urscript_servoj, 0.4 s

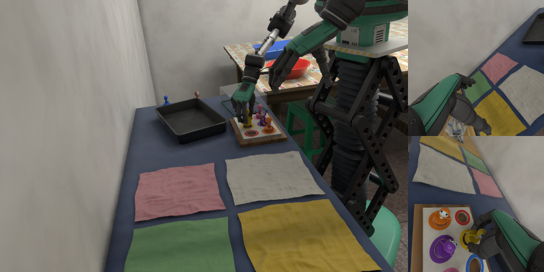R joints -12 47 -26 118 23 -46 15, 341 -181 60, 0 -1 -100, 89 45 -1, 27, tips 15 25 124, 24 67 125, 6 67 125, -10 43 56, -22 41 51. L joints 33 66 -21 110 75 -71 -1, 481 296 349, 1 -1 -100, -87 49 -1, 96, tips 15 12 123, 21 -106 124, 4 -106 125, -13 -107 122, -28 -104 102. Torso joints 394. Base. Camera 968 875 608, -34 -83 -44, -89 43 -11
servoj([-0.2140, 0.8152, -0.4623, 2.0555, 0.3987, -0.8002, 0.2702]) # right
rq_move(184) # right
set_thumb([0.015, 0.025, 0.124]) # right
set_index([0.024, 0.067, 0.125]) # right
set_middle([0.006, 0.067, 0.125]) # right
set_ring([-0.010, 0.043, 0.056]) # right
set_little([-0.022, 0.041, 0.051]) # right
servoj([0.5685, 1.1516, -0.3607, 1.9165, 1.3171, -1.2426, -0.0167]) # left
rq_move(0) # left
set_thumb([0.015, 0.012, 0.123]) # left
set_index([0.021, -0.106, 0.124]) # left
set_middle([0.004, -0.106, 0.125]) # left
set_ring([-0.013, -0.107, 0.122]) # left
set_little([-0.028, -0.104, 0.102]) # left
set_torso([0.394])
set_base([0.000, 0.000, 0.0000])

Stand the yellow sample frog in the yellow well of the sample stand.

servoj([-0.2162, 0.8085, -0.4665, 2.0433, 0.3912, -0.7896, 0.2679]) # right
rq_move(223) # right
set_thumb([0.016, 0.040, 0.120]) # right
set_index([0.023, 0.059, 0.123]) # right
set_middle([0.006, 0.059, 0.122]) # right
set_little([-0.021, 0.041, 0.052]) # right
